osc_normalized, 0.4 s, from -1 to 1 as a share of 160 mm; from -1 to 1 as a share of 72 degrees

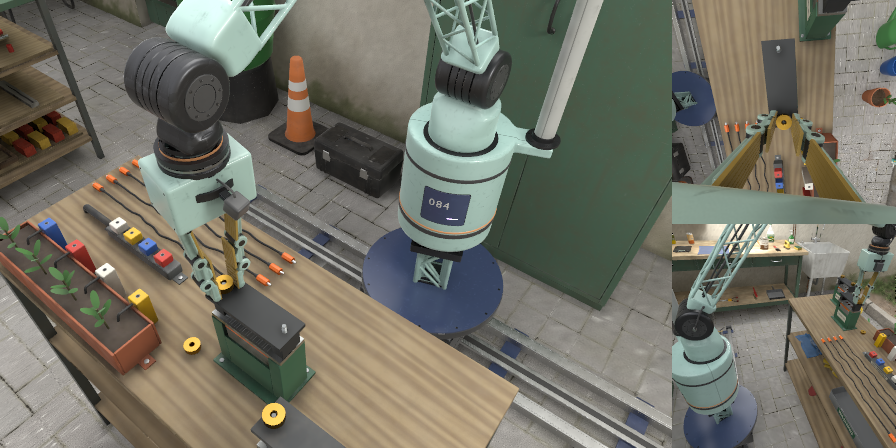R 794 -290 1053, 0 0 -100, 84 -54 0, 29. Base. Camera 1239 35 1695, -67 -21 -71, -30 95 0

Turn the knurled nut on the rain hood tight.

[-0.001, -0.002, -0.001, -0.001, 0.000, -0.385, 0.81, 0.000, 0.000, 0.000]
